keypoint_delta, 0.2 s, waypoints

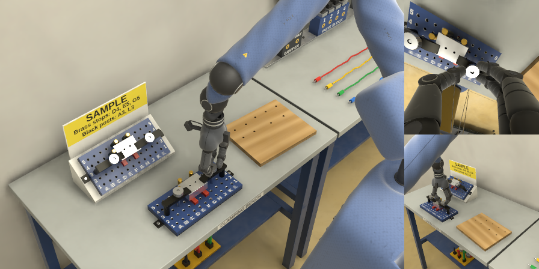R 38 1195 1096, 0 100 -1, 40 1 92, 21, tips 0 -23 177, 15 20 178, -15 20 178. Base. Camera 2155, 1 70 72, 100 -1 0

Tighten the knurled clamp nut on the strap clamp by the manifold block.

R500499501495500520501500480t500515495i500489496m500489496 B500500500
